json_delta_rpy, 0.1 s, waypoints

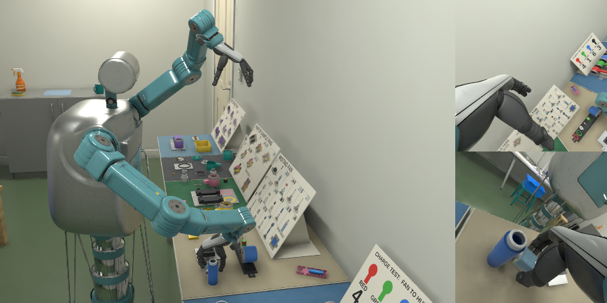R 406 -176 25, 0 -1 -100, -93 36 0, 50, tips 15 14 124, 21 79 125, 4 79 125. L 465 7 636, 0 0 -100, -100 0 0, 96, tips 15 12 123, 21 -106 124, 4 -106 125. Base. Camera 440 -1494 920, 1 94 -34, 100 0 2

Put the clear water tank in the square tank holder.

{"right": {"position": {"x": 0.1, "y": 0.0, "z": 0.8}, "grip": 0.17, "thumb": {"thumb_x": 0.0, "thumb_y": 14.5, "thumb_z": 0.1}, "index": {"index_x": 0.0, "index_y": -14.8, "index_z": 0.1}, "middle": {"middle_x": 0.0, "middle_y": -14.8, "middle_z": 0.1}}, "left": {"position": {"x": -0.9, "y": 0.1, "z": -0.8}}, "base": {"forward": 0.2, "left": -0.3, "turn_left": 0.0}}
